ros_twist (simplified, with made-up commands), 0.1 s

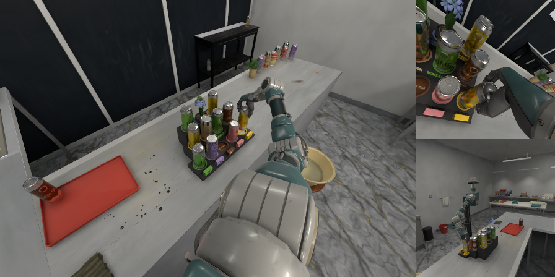R 265 -777 168, 0 0 -100, 89 -45 -1, 51, tips 15 13 124, 24 79 125, 7 79 125, -10 42 56, -22 42 51. Base. Head -60 47. Camera 91 -78 713, 34 -58 -74, -87 -50 0

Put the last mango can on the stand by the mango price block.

twist: {linear: {x: -0.001, y: -0.004, z: -0.012}, angular: {x: 0.00, y: 0.00, z: 0.00}}
gripper: {position: 0.036}
thumb: {thumb_x: 0.000, thumb_y: 0.000, thumb_z: 0.000}
index: {index_x: 0.000, index_y: 0.000, index_z: 0.000}
middle: {middle_x: 0.000, middle_y: 0.000, middle_z: 0.000}
ring: {ring_x: 0.000, ring_y: 0.000, ring_z: 0.000}
little: {little_x: 0.000, little_y: 0.000, little_z: 0.000}
cmd_vel: {linear: {x: 0.000, y: 0.000}, angular: {z: 0.00}}
head: {pan: 0.00, tilt: 0.00}
